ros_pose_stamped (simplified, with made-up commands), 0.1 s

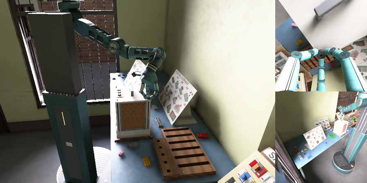R -64 -521 1058, 0 0 -100, 79 -61 0, 22, tips 0 -19 152, 16 9 152, -17 10 151. Base. Camera -1011 -712 1565, 86 23 -44, 26 -97 -1
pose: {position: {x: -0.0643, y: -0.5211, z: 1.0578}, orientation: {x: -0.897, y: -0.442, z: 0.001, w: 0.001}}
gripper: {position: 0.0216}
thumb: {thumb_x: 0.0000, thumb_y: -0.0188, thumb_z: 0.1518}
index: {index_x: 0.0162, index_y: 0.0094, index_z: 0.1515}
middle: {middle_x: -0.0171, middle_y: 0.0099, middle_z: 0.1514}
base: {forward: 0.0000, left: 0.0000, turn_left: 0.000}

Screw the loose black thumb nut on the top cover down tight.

pose: {position: {x: -0.0643, y: -0.5213, z: 1.0586}, orientation: {x: -0.895, y: -0.446, z: 0.001, w: 0.001}}
gripper: {position: 0.0068}
thumb: {thumb_x: 0.0000, thumb_y: -0.0158, thumb_z: 0.1513}
index: {index_x: 0.0122, index_y: 0.0074, index_z: 0.1500}
middle: {middle_x: -0.0136, middle_y: 0.0079, middle_z: 0.1504}
